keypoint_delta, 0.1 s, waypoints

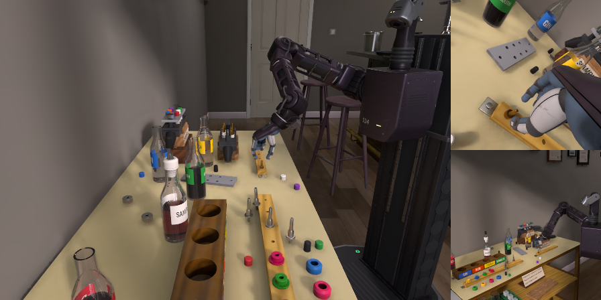R 117 385 963, -1 100 0, -100 -1 3, 15, tips 13 20 104, 13 59 105, 5 36 62, -8 34 55, -18 33 50. Base. Camera 1245, 0 35 94, 100 1 0

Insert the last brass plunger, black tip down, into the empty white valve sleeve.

R499503500506500500497500500t500500500i500500499m500501500r500500500l501500500 B500500500
